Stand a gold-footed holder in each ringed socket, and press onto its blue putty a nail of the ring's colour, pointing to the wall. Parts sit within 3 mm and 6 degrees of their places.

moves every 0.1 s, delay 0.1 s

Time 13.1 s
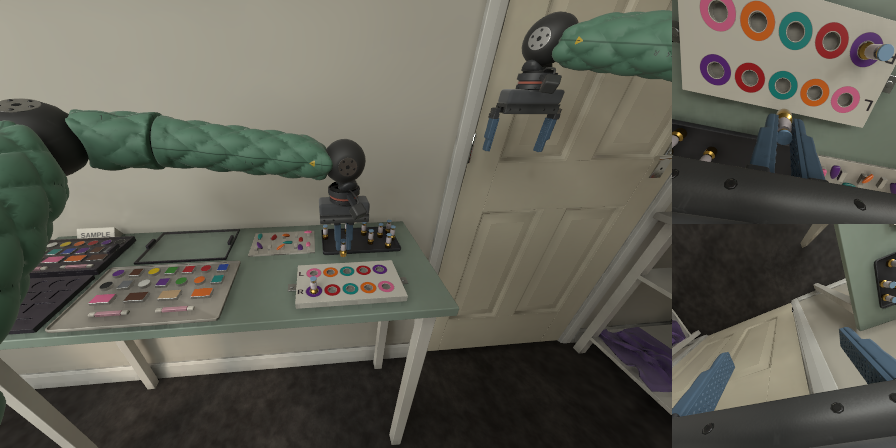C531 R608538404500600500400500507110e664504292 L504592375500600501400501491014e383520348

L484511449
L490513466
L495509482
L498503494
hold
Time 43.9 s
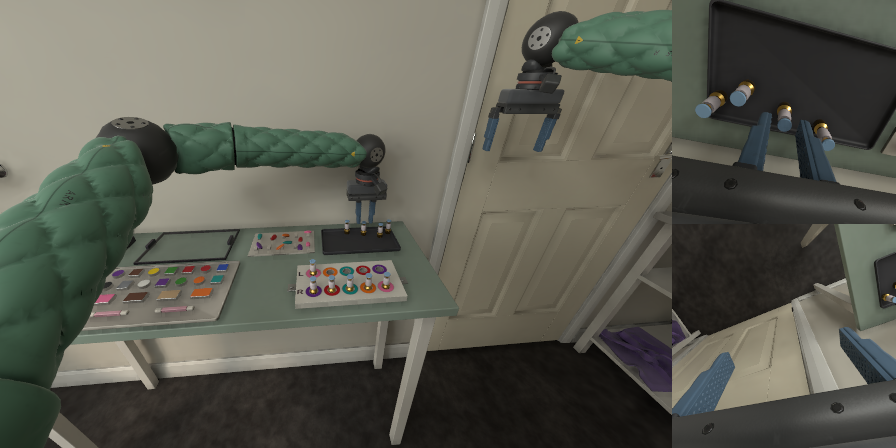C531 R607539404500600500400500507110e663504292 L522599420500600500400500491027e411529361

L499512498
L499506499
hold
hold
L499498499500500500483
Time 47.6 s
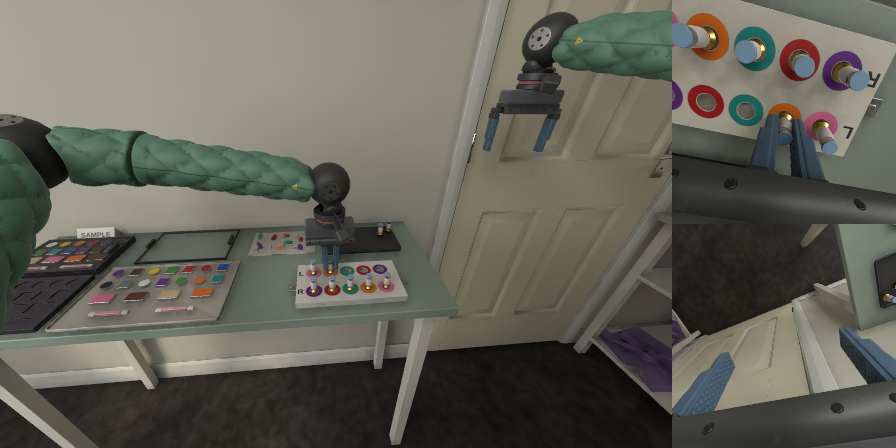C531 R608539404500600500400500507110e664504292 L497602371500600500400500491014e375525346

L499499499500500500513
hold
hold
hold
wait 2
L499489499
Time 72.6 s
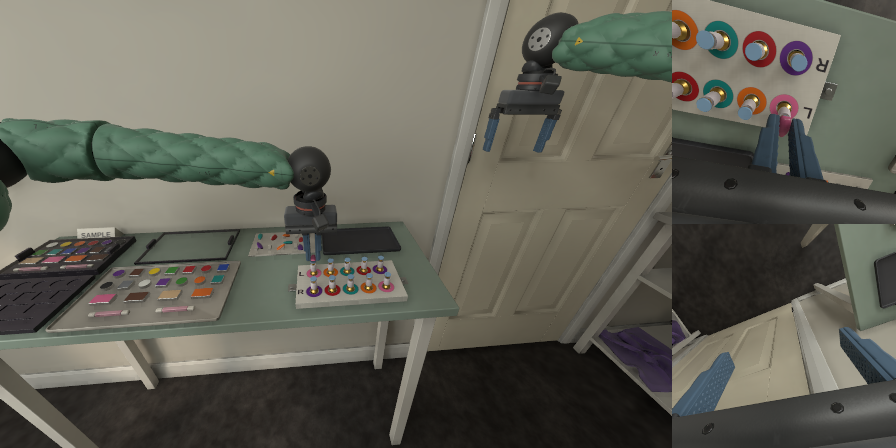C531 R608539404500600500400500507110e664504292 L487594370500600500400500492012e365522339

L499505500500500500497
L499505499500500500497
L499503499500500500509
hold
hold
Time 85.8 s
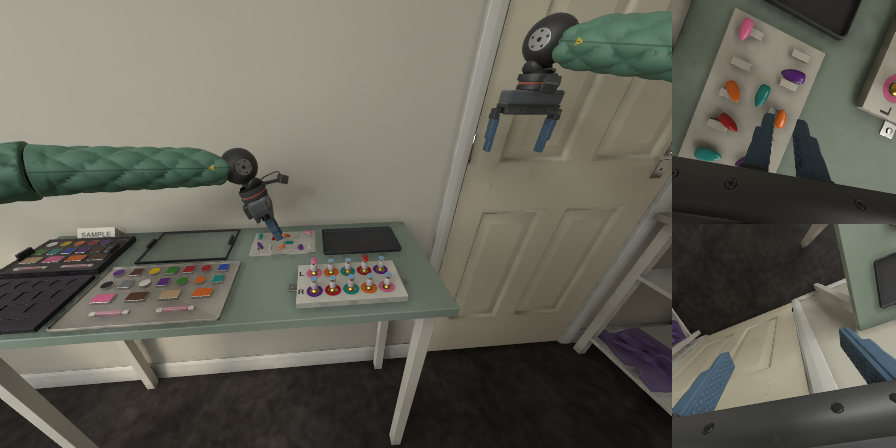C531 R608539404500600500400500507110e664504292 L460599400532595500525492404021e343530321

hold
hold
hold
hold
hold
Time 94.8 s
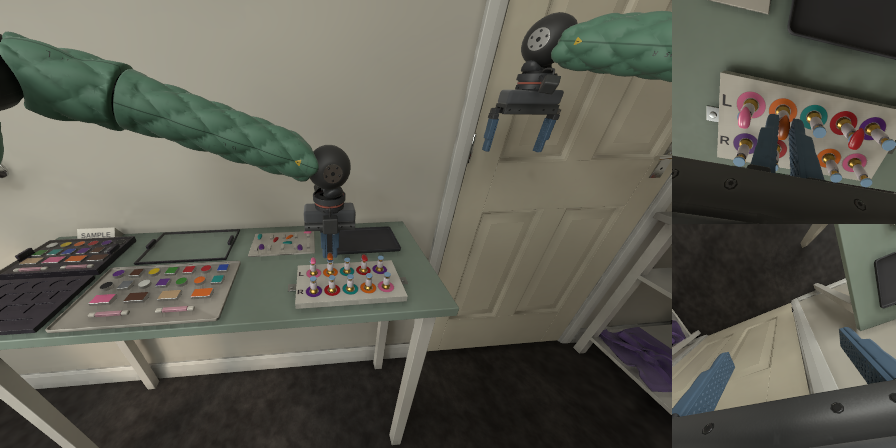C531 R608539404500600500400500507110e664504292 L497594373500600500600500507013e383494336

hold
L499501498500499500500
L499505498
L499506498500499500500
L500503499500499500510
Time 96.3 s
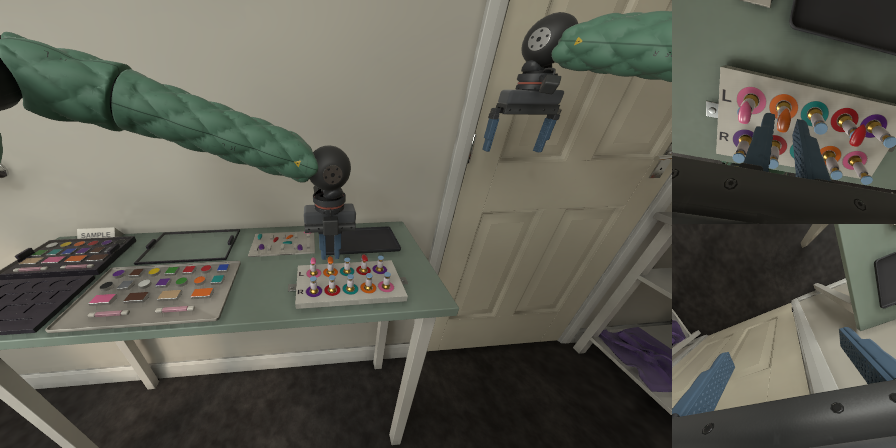C531 R608539404500600500400500507110e664504292 L497594371500600500600500508021e383494336

hold
hold
L499499499500500500479
hold
hold
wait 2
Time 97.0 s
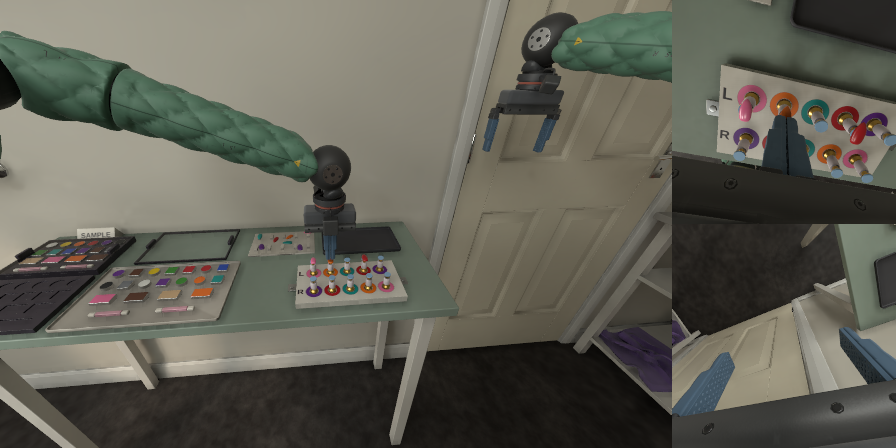C531 R608539404500600500400500507110e664504292 L497594371500600500600500508000e383494336

hold
L499500499
L499502499
L499504500
L499505500
L499504499
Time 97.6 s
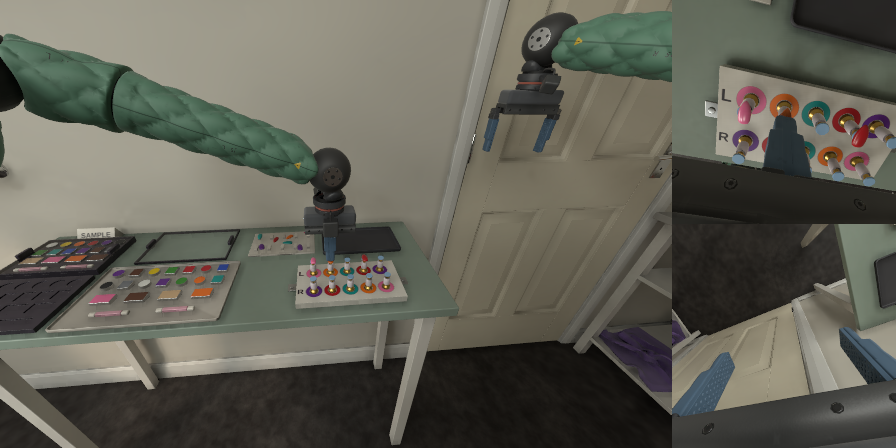C531 R608539404500600500400500507110e664504292 L497595371500600500600500508000e383495337

L499504499
hold
hold
L497496501500497500521
L494489505500493500500
L485488516500481500500e496495495
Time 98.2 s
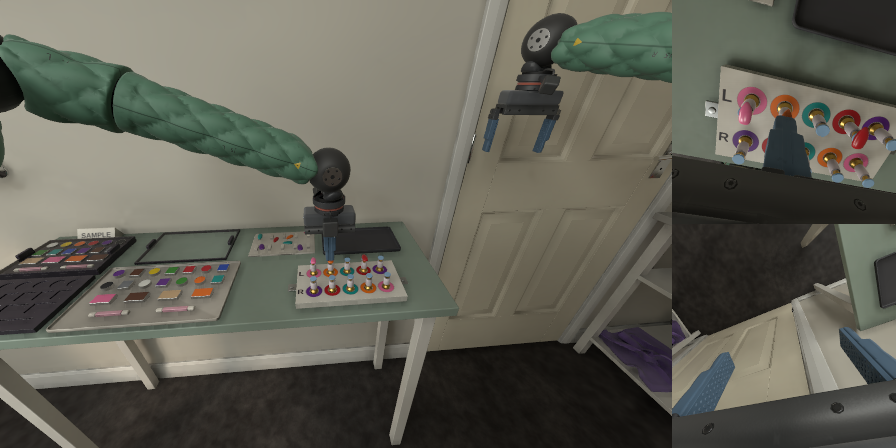C531 R608539405500600500400500507110e664504293 L496594372500600500599500511008e383495337

L476491526501469500500e494494493
L467495536501459500500e492497494
L462497543500453500500e490504497
L460499546500450500500e485517502
L460500546500450500500e482528506
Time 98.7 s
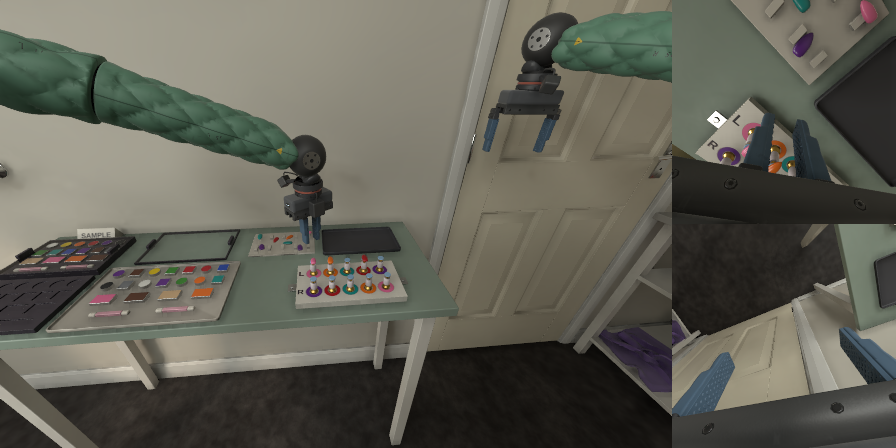C531 R608539404500600500400500507110e664504292 L482592389500600500573500568021e378492332

L462500543500452500500e485527507
L467502538501457500500e494516506
L478511525501470500500
L487520513501483501500
L495523505500493500500
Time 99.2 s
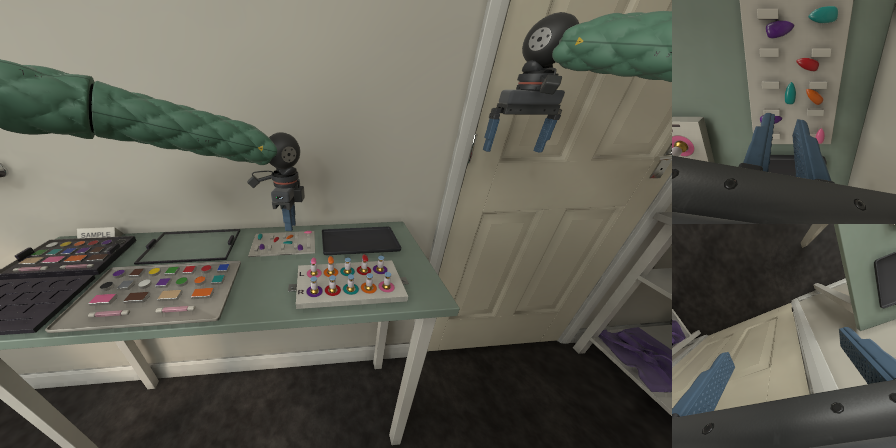C531 R608539404500600500400500507110e664504292 L467595407500600500511500599021e371500332

L498519501500498500500
L499510499
hold
hold
L499499499
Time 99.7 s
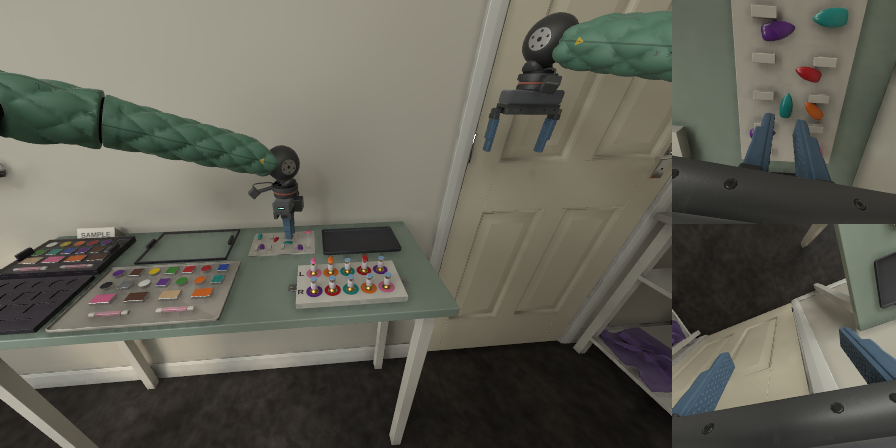C531 R608539404500600500400500507110e664504292 L466602408500600500507500600021e371503334

L499500499
L498506499
L498511499
L498514499
L499512500e502517510
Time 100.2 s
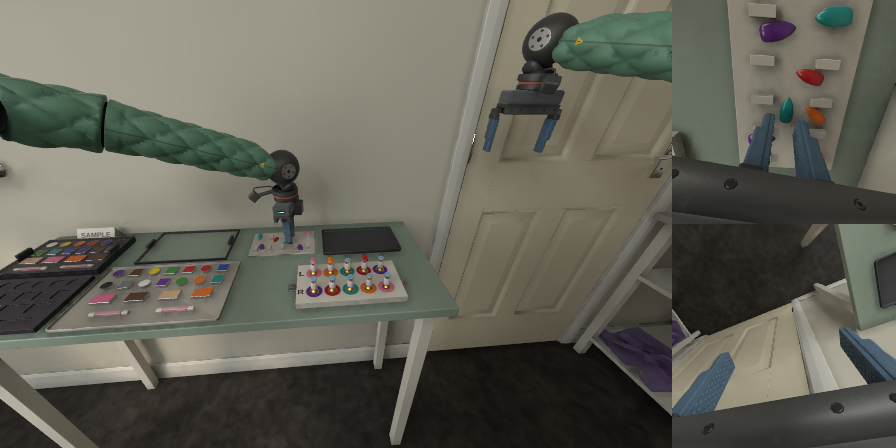C531 R608539404500600500400500507110e664504292 L466605408500600500507500600021e371505335

L499507500e499520509
L499503499e498519508
Le500512506
hold
hold
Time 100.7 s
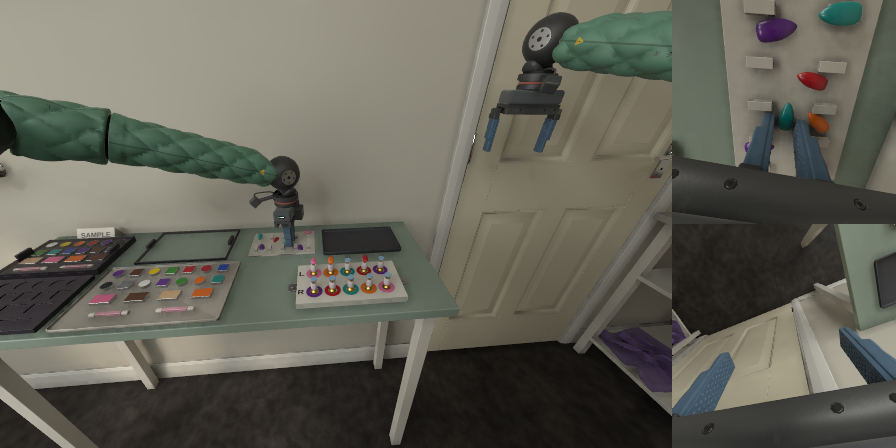C531 R608539404500600500400500507110e664504292 L466609408500600500507500600021e369511337

L499499500500500500489
hold
L499499499
hold
hold
L499499499500500500495
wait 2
L500489499
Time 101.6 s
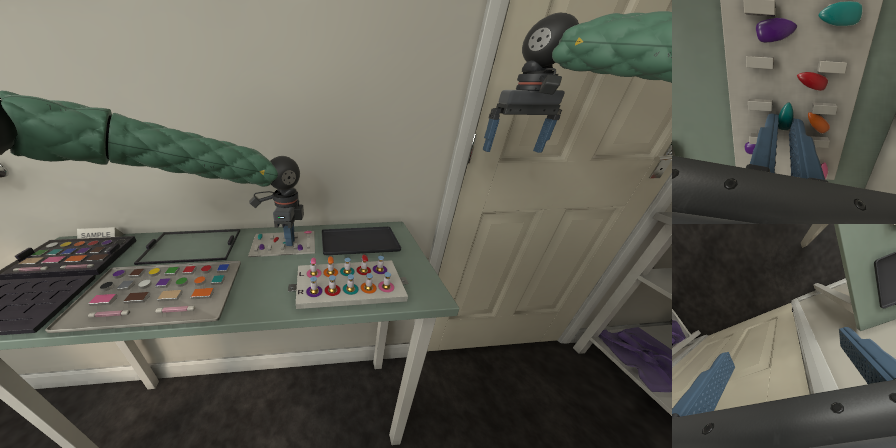C531 R608539404500600500400500507110e664504292 L466609408500600500507500600013e369511337

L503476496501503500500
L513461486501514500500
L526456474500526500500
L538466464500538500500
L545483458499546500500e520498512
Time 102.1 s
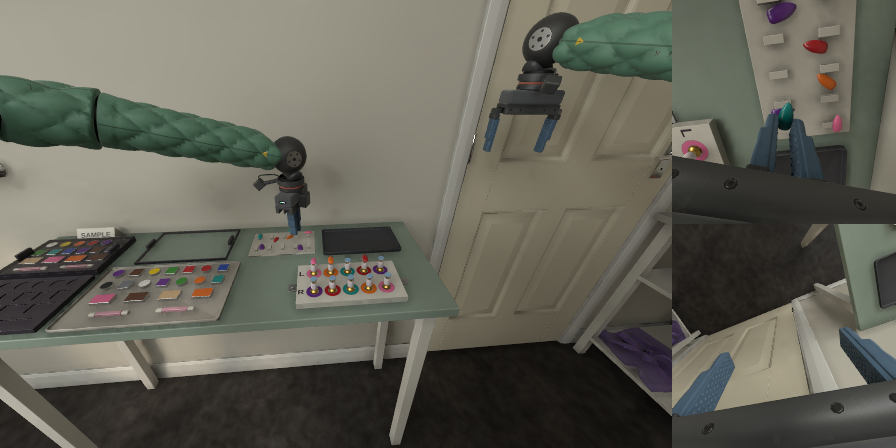C531 R608539404500600500400500507110e664504292 L473593401500600501533500594013e369506334

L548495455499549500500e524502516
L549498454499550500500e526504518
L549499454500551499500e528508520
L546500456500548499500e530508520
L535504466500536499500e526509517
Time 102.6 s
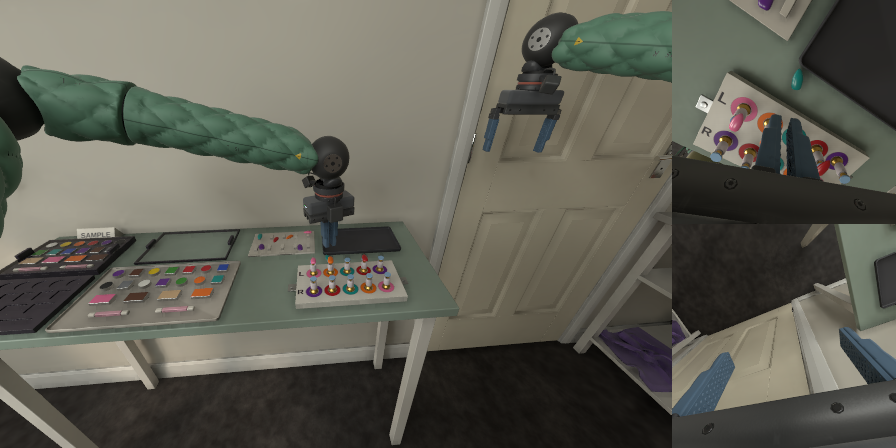C531 R608539404500600500400500507110e664504292 L500591376500600500596500527007e383505342

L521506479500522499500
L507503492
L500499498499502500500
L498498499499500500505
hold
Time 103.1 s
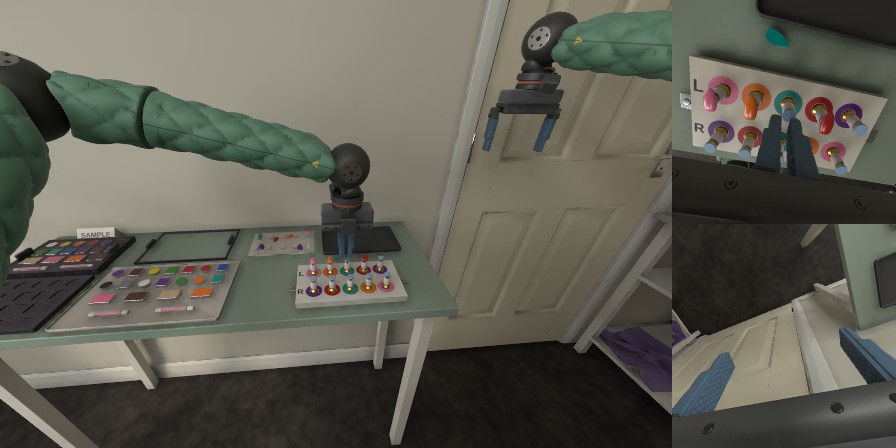C531 R608538404500600500400500507110e664504292 L506593371500600500600500507011e387506344

L499499499500500500511
L498499505500498500500
L495499512500494500500
L489500525500488500500
R498498499 L485503536501482500500
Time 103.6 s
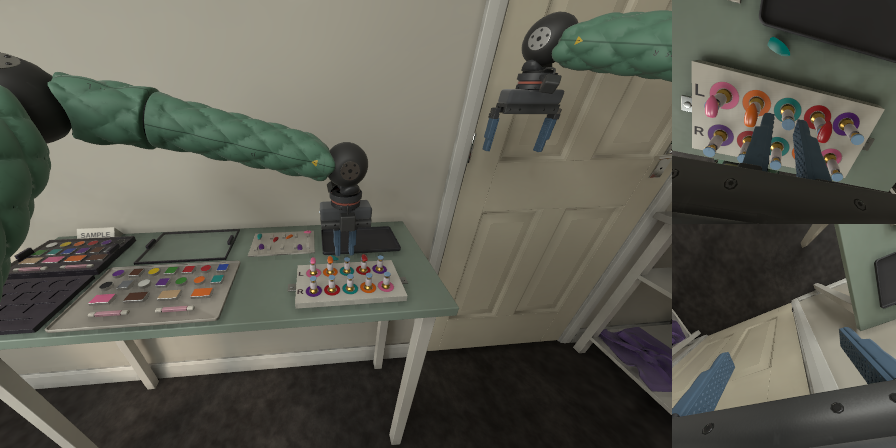C531 R608539404500600500400500507110e663504292 L504593376500600499599500515022e386507345

L485512538501482500500
L488521530501486499500
L493522518500491500500e506514509
L496517507500496500500e506509507
L499508501
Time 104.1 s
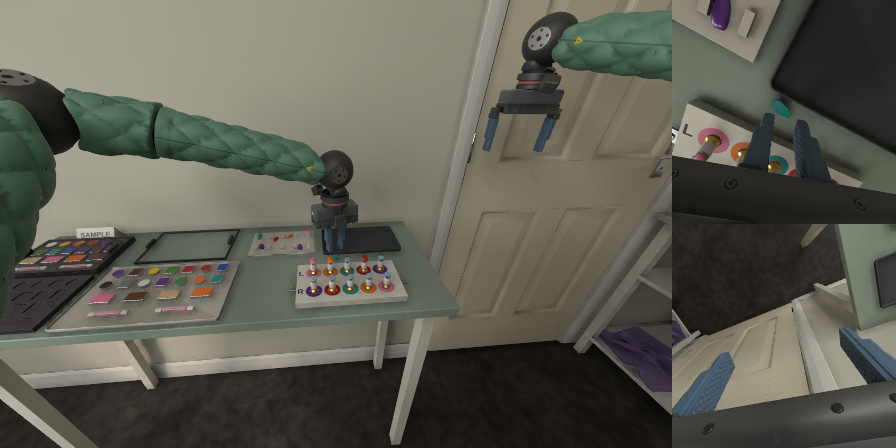C531 R608539404500600500400500507110e664504292 L500601389500600499593500536022e385511346

hold
L499499499
hold
L499499499500501500478
L498499499500512500500
L496500499501527500500
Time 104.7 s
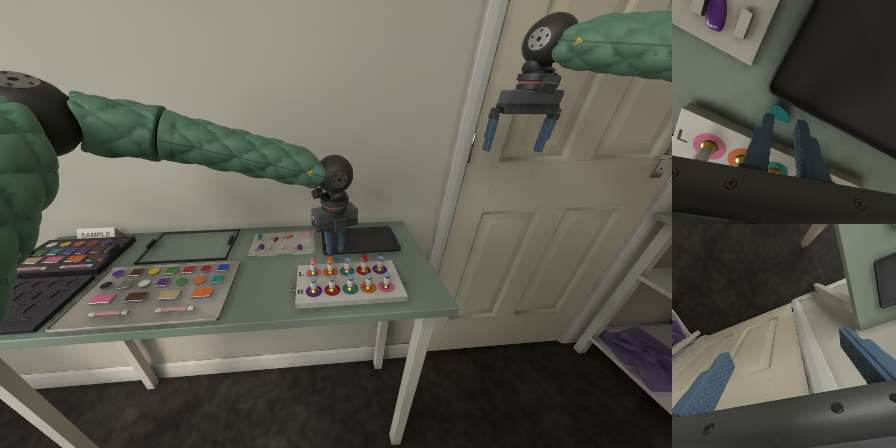C531 R608539404500600500400500507110e664504292 L499603390500600500595500531013e385512347

L495502499501542500500
L495505498500553500500e497520506
L496507499500557500500e497521506
L498509499500555500500e499521507
L499508499500537500500
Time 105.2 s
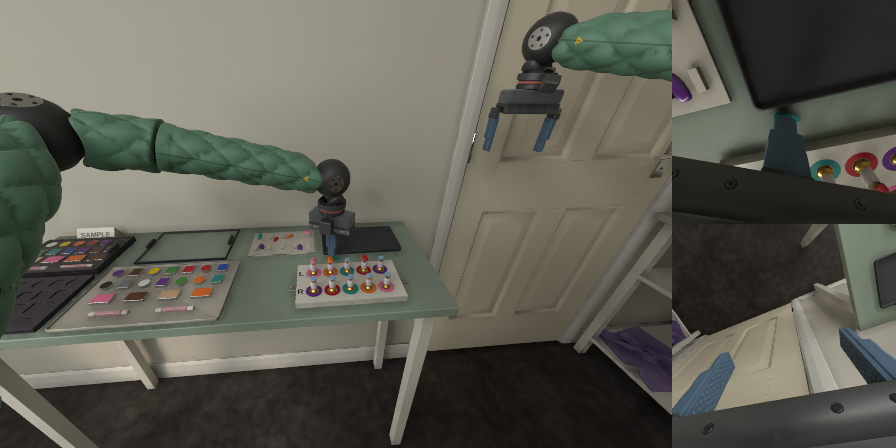C531 R608538404500600500400500507110e664504292 L498606389500600500589500454000e382518348

L499506499
L499503498500503500500
L499501497
L499500495
L498500493
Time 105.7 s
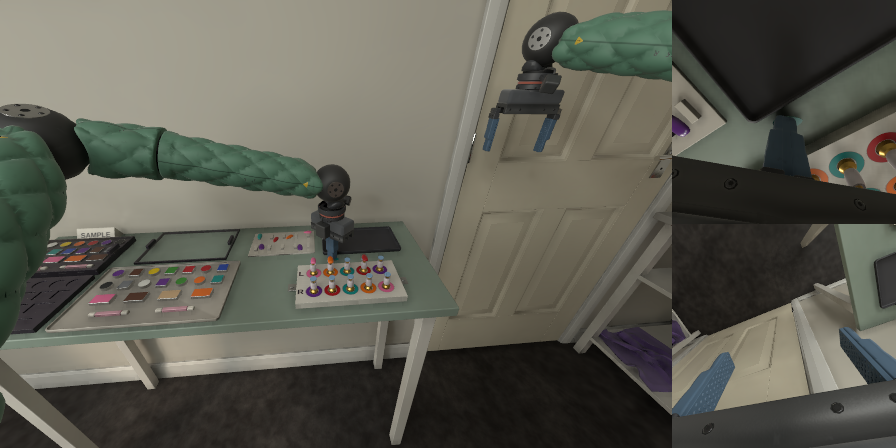C531 R608539404500600500400500507110e664504292 L498609389500600500575500434000e382522349

L498500493
L498500495
L499497497
L499493498500501500522
L500490499500517500500
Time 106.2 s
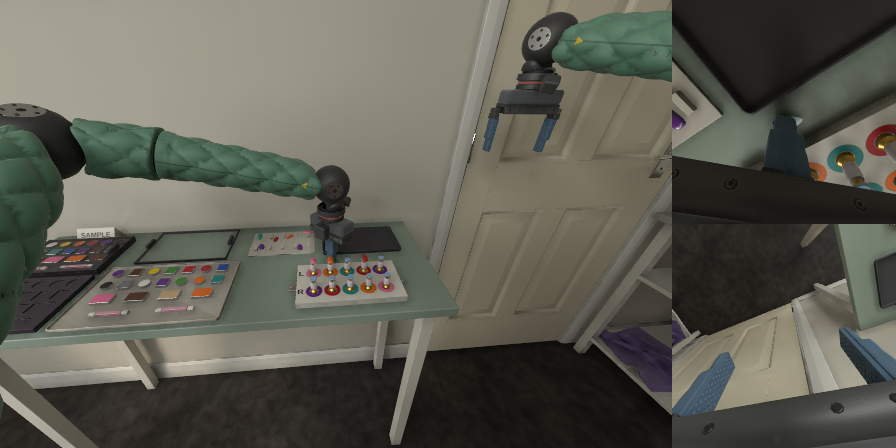C531 R608539404500600500400500507110e664504292 L497608387500600500575500434000e381522348

L500489499500538500500e501507503
L500490499500552500500e500509503
L500491499500556500500e501511504
L500493499500553500500e500513504
L500496499500543500500e501511504
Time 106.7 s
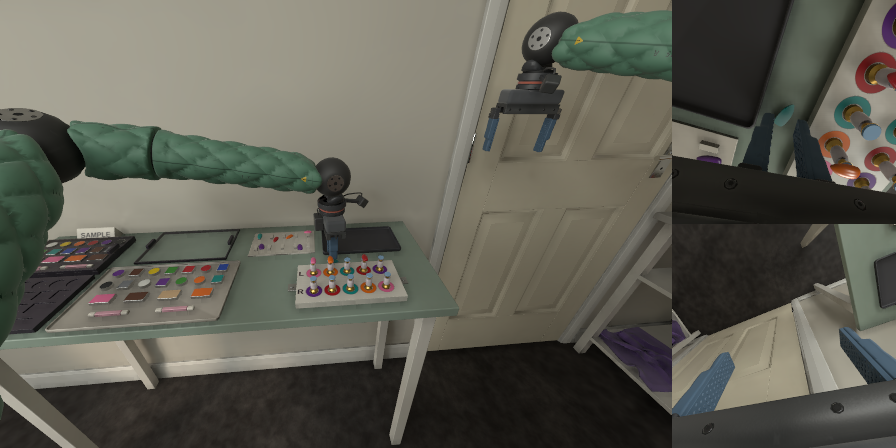C531 R608539404500600500400500507110e664504292 L498604387500600500510501401022e380523348

L500498499500527500500
L499498499500511500500
hold
hold
L499505499
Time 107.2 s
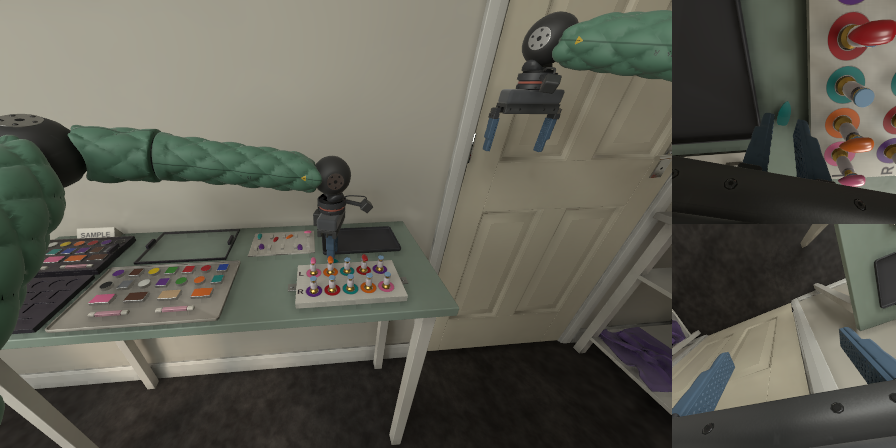C531 R608538404500600500400500507110e664504292 L498603387500600501478500403022e379525348

L499512499500498500500
L499515499
L500512499
L500507499
L499503499
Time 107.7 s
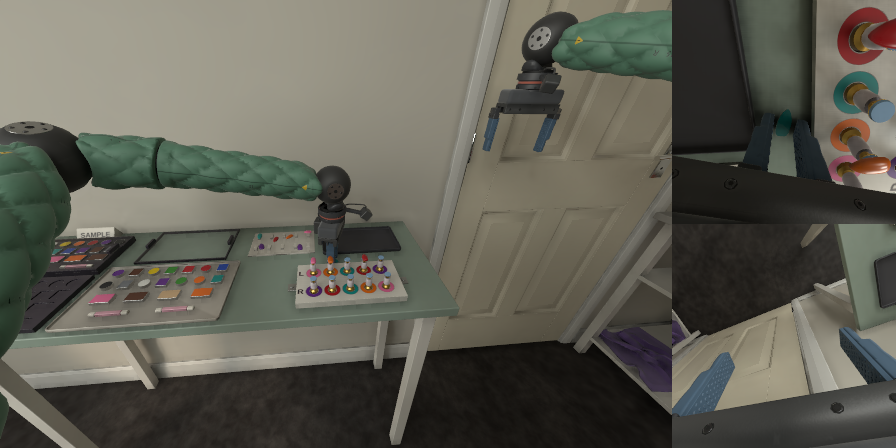C531 R608539404500600500400500507110e664504292 L498609387500600500479500402022e380528349

L499500499
hold
L499499499500500500488
hold
hold
hold
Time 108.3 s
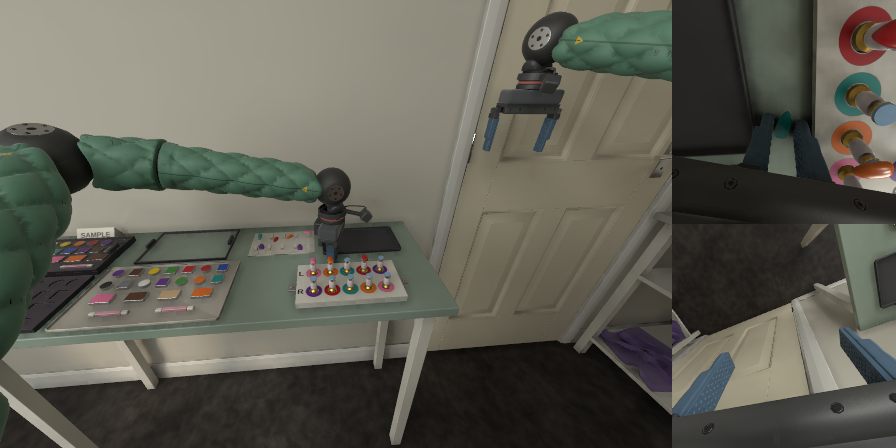C531 R608538404500600500400500507110e664504292 L498610387500600500479500402014e380529349

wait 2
L499490499500500499496
L496481500
L485480500500496500500e492494494
L471486500500492500500e481495488
L453492501500486500500e466500480
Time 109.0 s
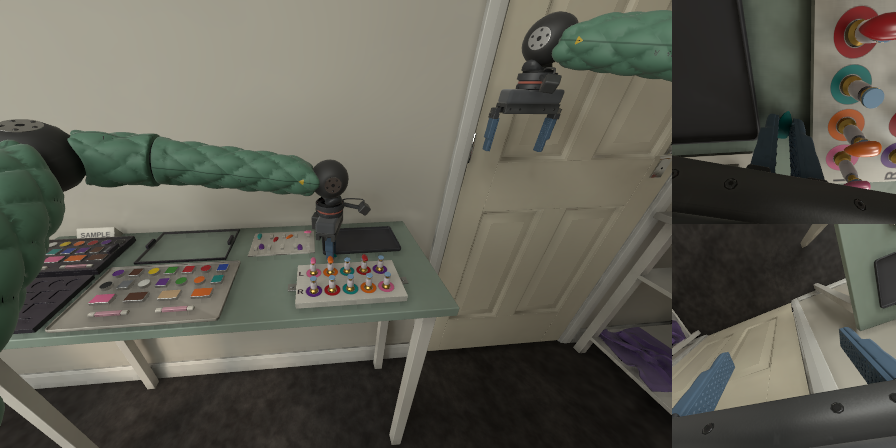C531 R608538404500600500400500507110e664504292 L496604387500600500481500402013e377526347

L442497502500483500500e460506476
L442503502499483500500e461509476
L452508501499486500500
L471513500500492501500
L487515500
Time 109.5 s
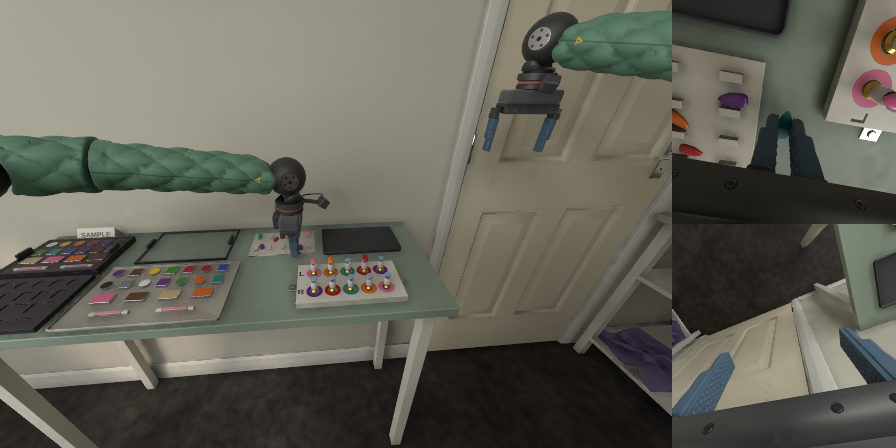C531 R608538404500600500400500507110e664504292 L471605388501600500507500400013e358528335

L497511500500499501500
L499505499500499500513
hold
L499499499
hold
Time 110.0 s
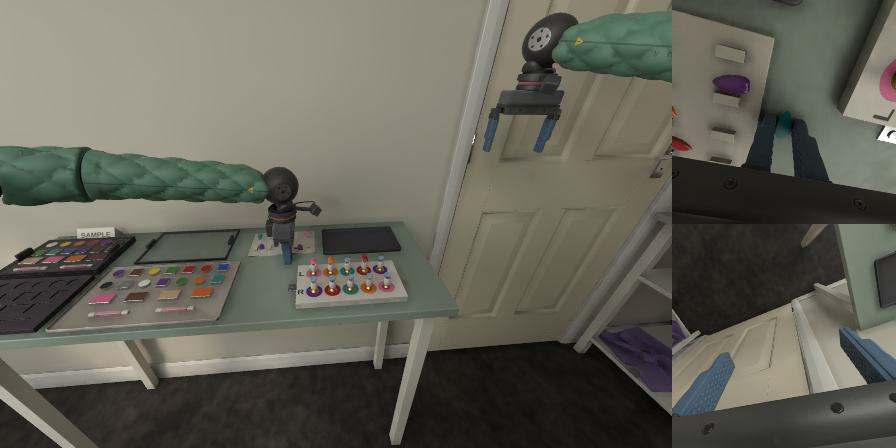C531 R608539404500600500400500507110e664504292 L467610388500600500511500401026e355531334

L499498499
L499494499
L499489500502500500500
L499488506509500501500
L498491511517500501500
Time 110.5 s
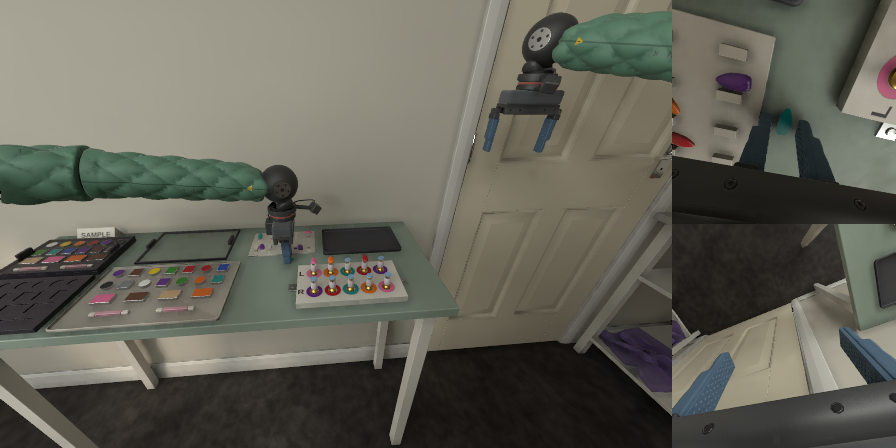C531 R608539404500600500400500507110e664504292 L467608388500600501511501401026e355530333

L498495514521500502500e500494498
L498497513520500502500e501495499
L500500508513501501500
L499503503
L499503500501500500500
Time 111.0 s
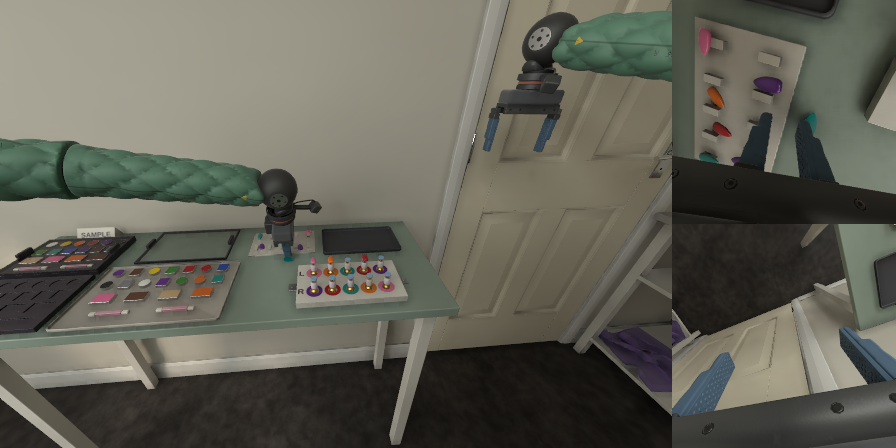C531 R608538404500600500400500507110e664504292 L466606395497595530510530405026e353527331

L499502499
L500500499
L500498499
L500496499
L499495498
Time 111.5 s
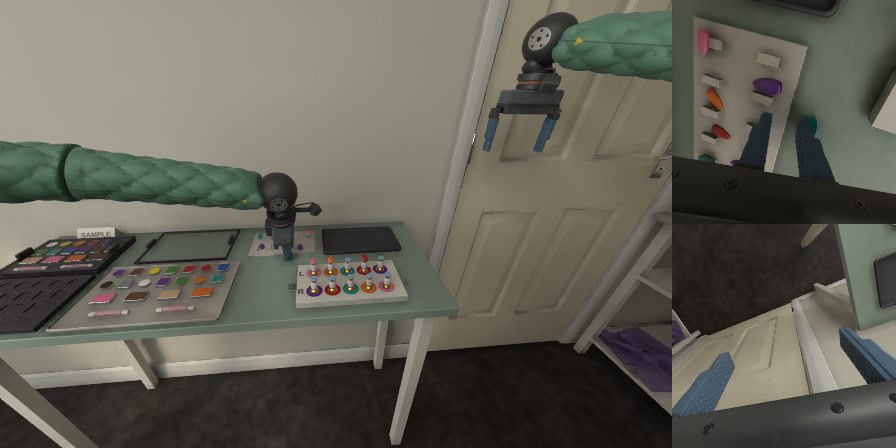C531 R608538404500600500400500507110e664504292 L466607395497595531510531405026e354527331

L500495491
L501497484
L501499483
L500500487
L499500493
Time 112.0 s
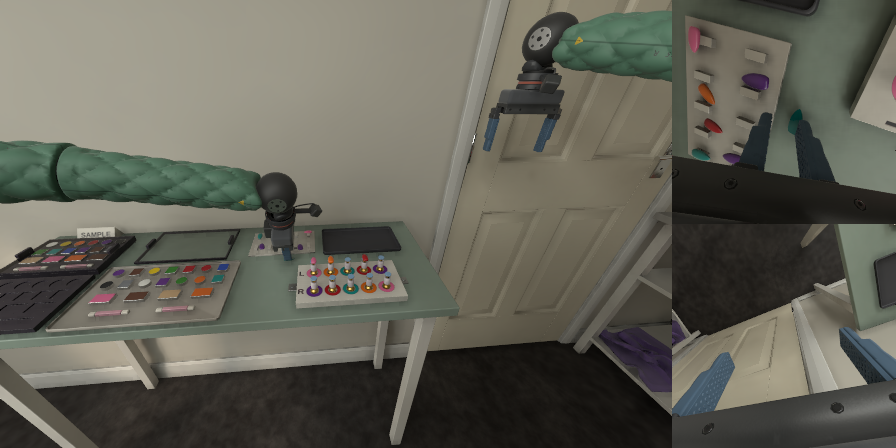C531 R608538404500600500400500507110e664504292 L467606390497595531510531405026e352527330

hold
hold
hold
L500501498
L500503498
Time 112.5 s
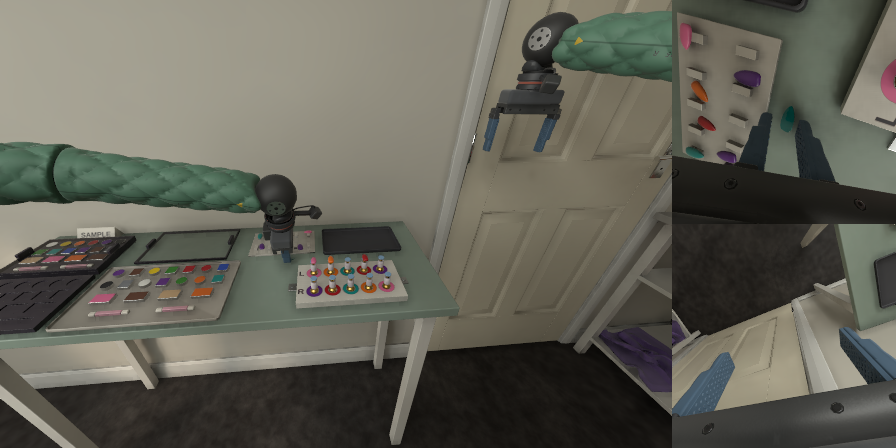C531 R608538404500600500400500507110e664504292 L467606389497595531510531405026e352527330

L500504500
L499502502
L499500506e506500505
L498499510
L498499512
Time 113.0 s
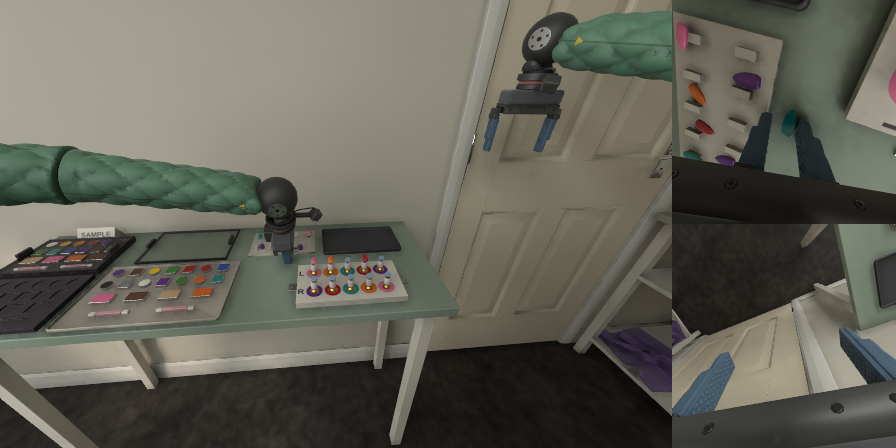C531 R608538404500600500400500507110e664504292 L467608391497595530510531405026e353527331

L498499510
L499498507
L500498504
L499497503
L499497503
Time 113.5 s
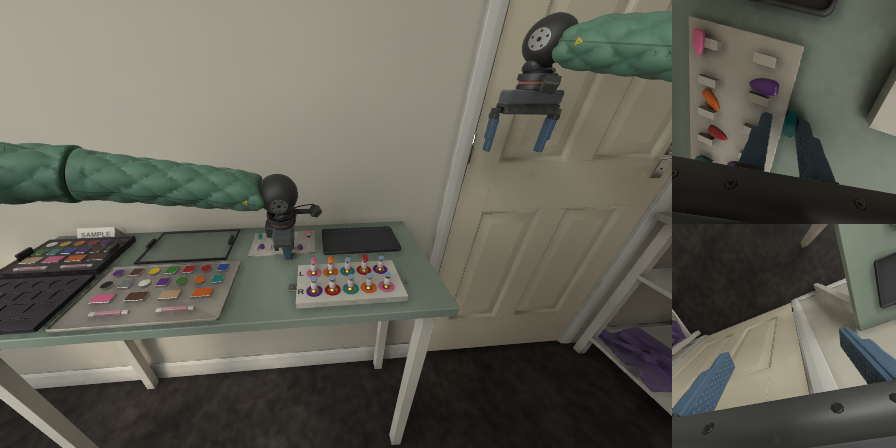C531 R608539404500600500400500507110e664504292 L467608394497595530510531405026e354528331

L499497503
L499498503
L499497503
L499497502
L499496502
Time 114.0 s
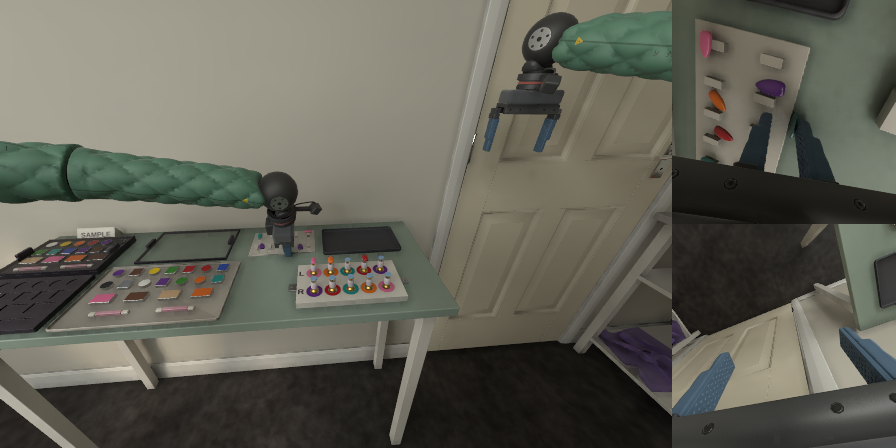C531 R608539404500600500400500507110e664504292 L466607396497595531510531405026e354528332

L499497503
L499497505
L498498505
L498496504
L499493501499500500500
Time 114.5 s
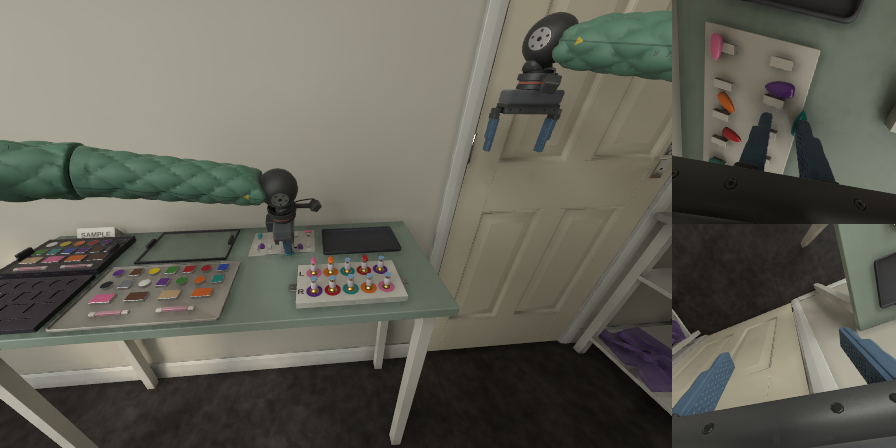C531 R608539404500600500400500507110e664504292 L466606399497595530510531405026e354527332

L500490494493500499500
L501489487485500498500e507498505
L501493483480500498500
L501498482479500498500
L500501487485500499500
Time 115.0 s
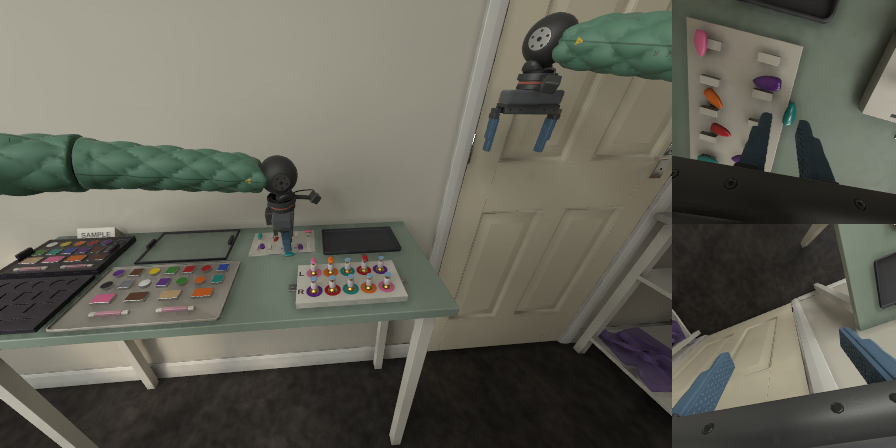C531 R608538404500600500400500507110e664504292 L467603394499600510511510401026e355526333

hold
hold
hold
L500499499500500499474
hold
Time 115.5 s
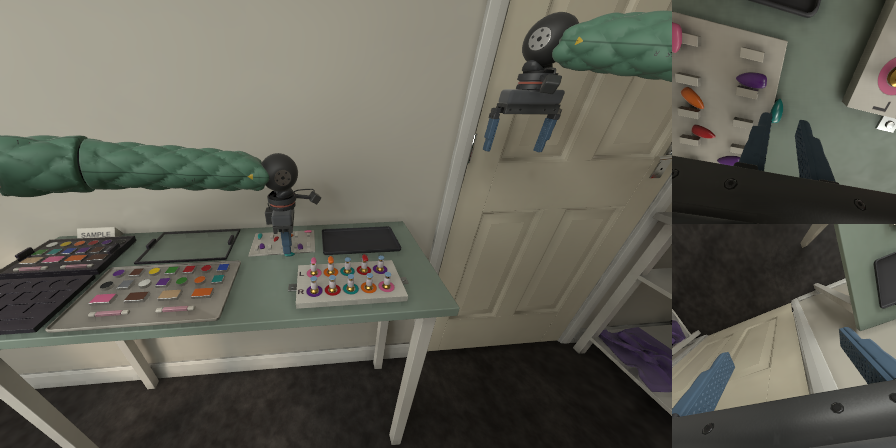C531 R608538404500600500400500507110e664504292 L467603392500600500510500401026e356528334

L499499500500500500500
hold
L499499499
L498501500
L498504501
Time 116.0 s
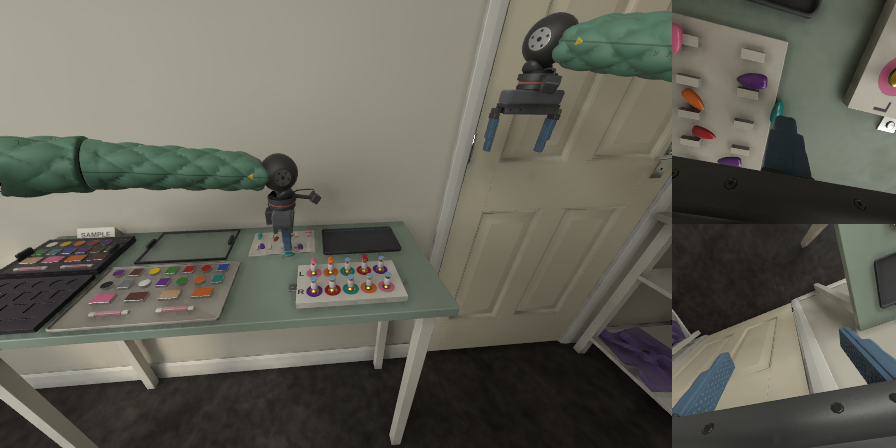C531 R608539404500600500400500507110e664504292 L467603392500600500510500401000e356528334

L498508501
L499510500
L499508499
L499504499
hold
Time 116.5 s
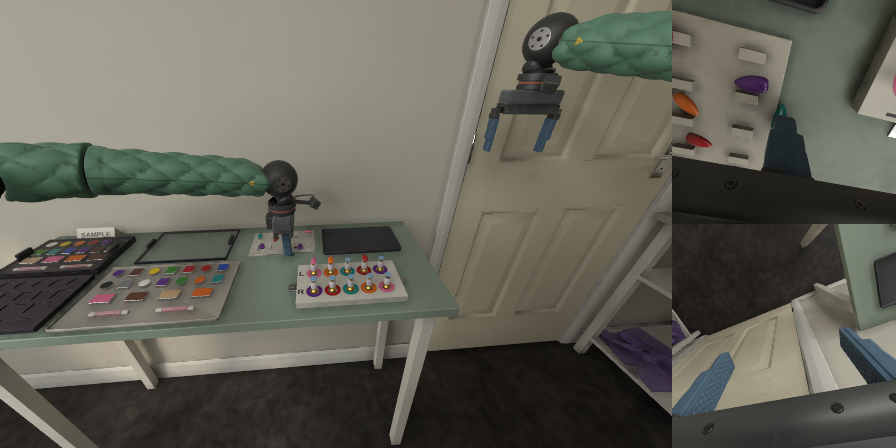C531 R608539404500600500400500507110e664504292 L466607393500600500510500401000e356530334

L499500498
L500501497
L500501497
L500502497
L499502498
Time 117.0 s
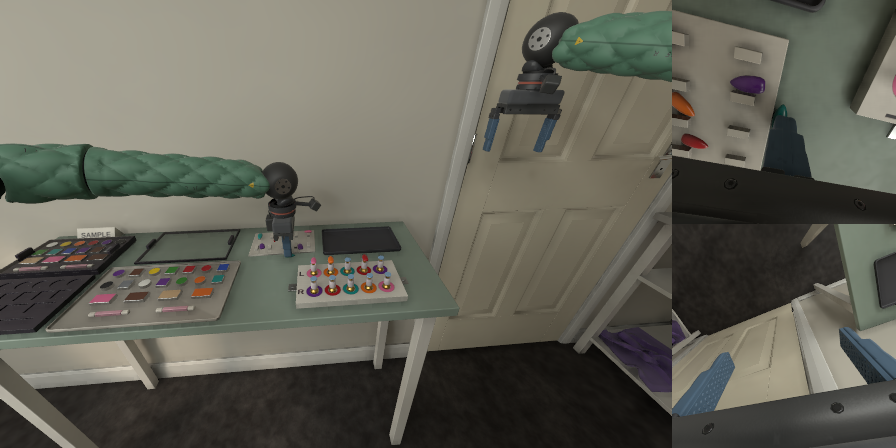C531 R608539404500600500400500507110e664504292 L466608392500600500510500401000e356530334

L499501497
L499500495
L498500493
L498500493e501500501
L498500492
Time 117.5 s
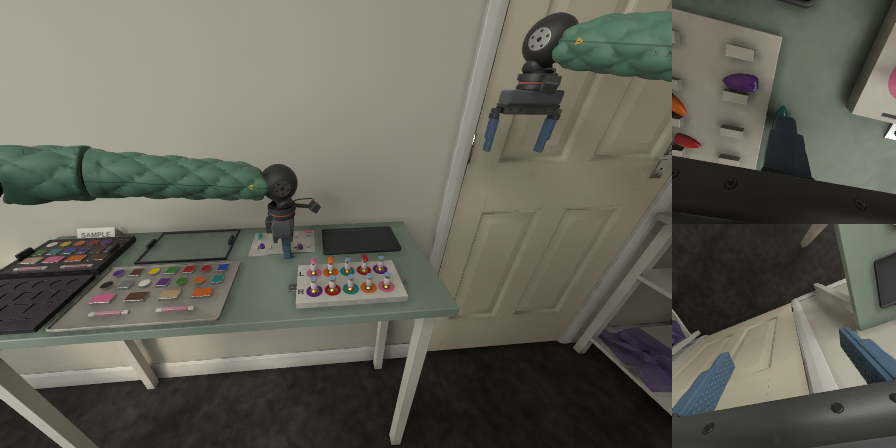C531 R608539404500600500400500507110e664504292 L466609390500600500511500401000e355530334

L498500492
L498500493
L498500494
L499497496
L499493498500500500522
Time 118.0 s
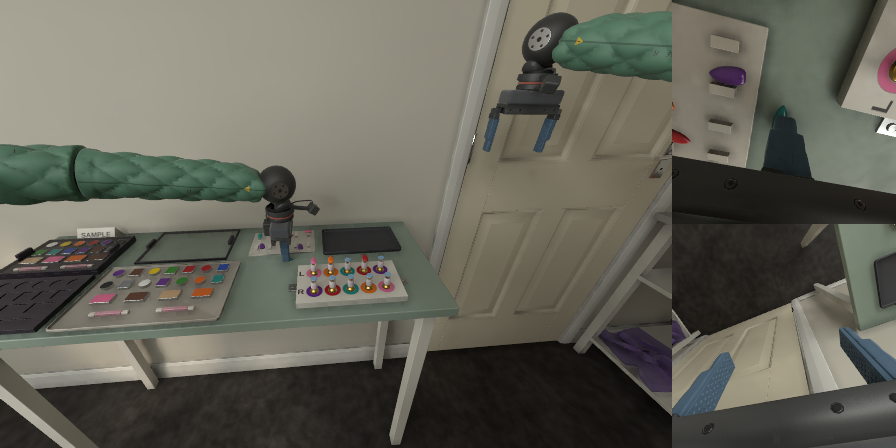C531 R608539404500600500400500507110e664504292 L466608387500600500510500401000e354530332

L500488500
L500486502
L501488503
L501492502
L500496501
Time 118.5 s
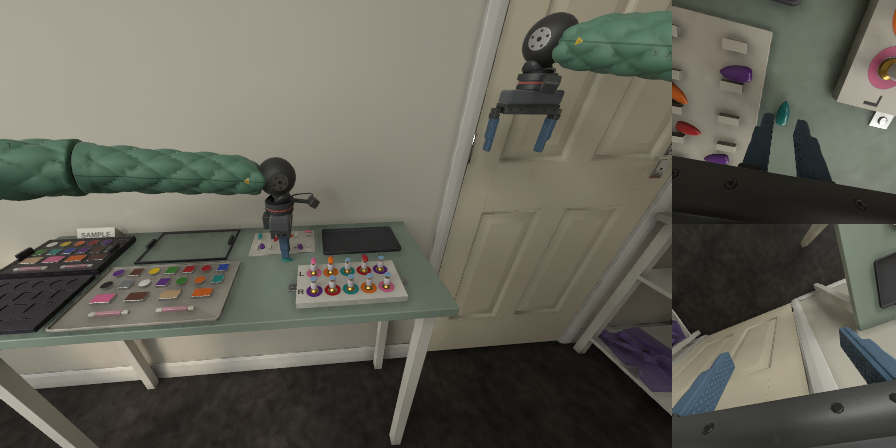C531 R608538404500600500400500507110e664504292 L466604388500600500510500401022e354528332

L499498500
hold
hold
L499505499
L498511498
L498514498
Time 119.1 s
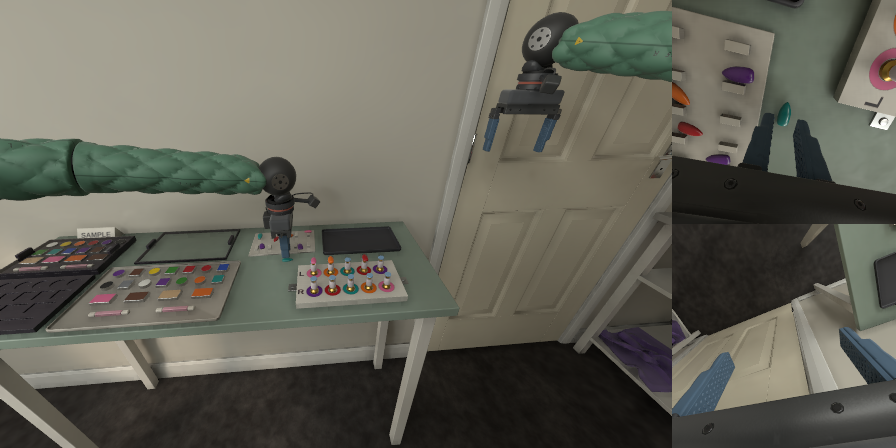C531 R608539404500600500400500507110e664504292 L466606389500600500510500401022e354529333

L499512499e504505505
L500508499
L500503499
hold
L499499499500500500488
hold
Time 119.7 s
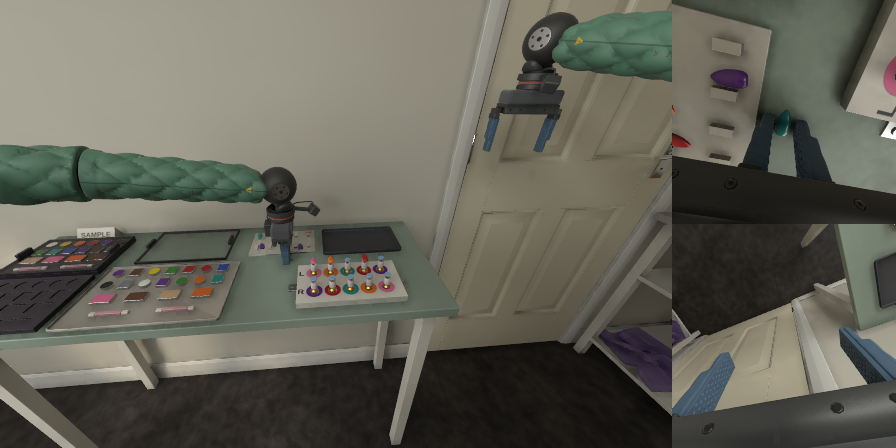C531 R608538404500600500400500507110e664504292 L466610388500600500510500401022e355530333

hold
hold
hold
hold
L499488499500499500495
L502476499500497500500
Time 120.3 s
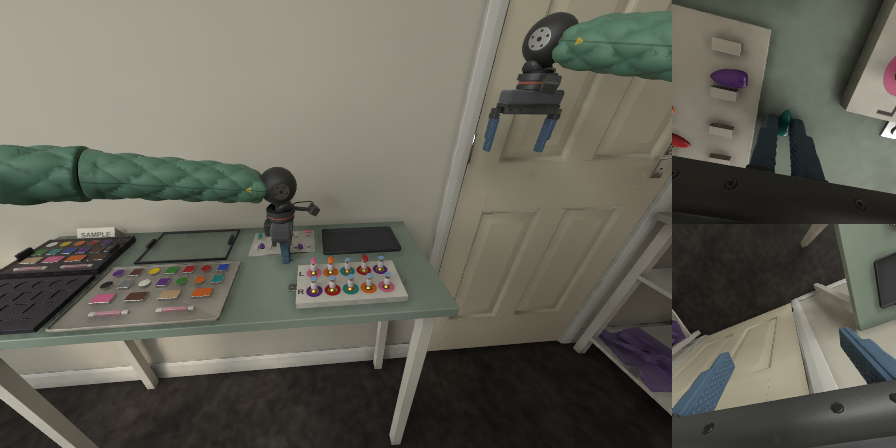C531 R608539404500600500400500507110e664504292 L466609388500600500511500401013e355529333

L511461495500487500500
L521455490500474500500e517476506
L534463485500462500500e528473512
L543479482500455500500e535475517
L548493480500452500500e539480520
